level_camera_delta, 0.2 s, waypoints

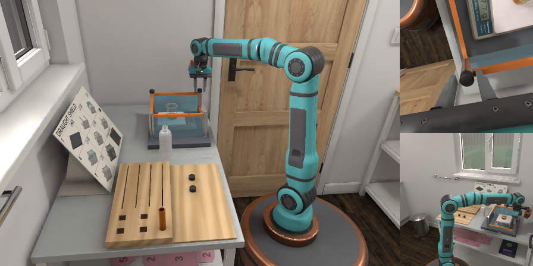R 15 612 1518, 0 100 0, -99 0 -11, 36. Base. Camera 1572, 1 50 87, 100 -2 0

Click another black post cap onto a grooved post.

R500486498500500500500 B500500500
